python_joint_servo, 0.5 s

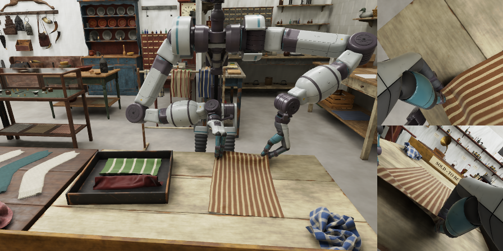R joints 30 33 -77 132 -34 -85 70, 404 27 833, 37 0 -93, 92 14 37, 0, tips 19 48 154, 26 64 155, 6 64 154. L joints 96 72 -121 130 64 -56 155, 411 240 845, 0 -70 -71, 0 -71 70, 0, tips 22 -55 153, 29 -70 157, 6 -59 154. Torso joints 533. Base. Camera 1499 11 1402, -93 -11 -36, -11 99 -2
right.servo_j([0.523, 0.579, -1.345, 2.300, -0.598, -1.491, 1.219])
right.gripper.move(0.000)
right.move_thumb(0.019, 0.048, 0.154)
right.move_index(0.026, 0.064, 0.155)
right.move_middle(0.006, 0.064, 0.154)
left.servo_j([1.681, 1.249, -2.119, 2.273, 1.114, -0.975, 2.705])
left.gripper.move(0.000)
left.move_thumb(0.022, -0.055, 0.153)
left.move_index(0.029, -0.070, 0.157)
left.move_middle(0.006, -0.059, 0.154)
torso.move(0.533)
base.move(0.000, 0.000, 0.000)

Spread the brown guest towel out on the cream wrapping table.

right.servo_j([0.517, 0.585, -1.347, 2.307, -0.603, -1.492, 1.220])
right.gripper.move(0.010)
right.move_thumb(0.021, 0.037, 0.153)
right.move_index(0.029, 0.080, 0.156)
right.move_middle(0.006, 0.082, 0.155)
left.servo_j([1.684, 1.264, -2.117, 2.279, 1.117, -0.979, 2.693])
left.gripper.move(0.007)
left.move_thumb(0.022, -0.039, 0.153)
left.move_index(0.030, -0.079, 0.155)
left.move_middle(0.006, -0.079, 0.155)
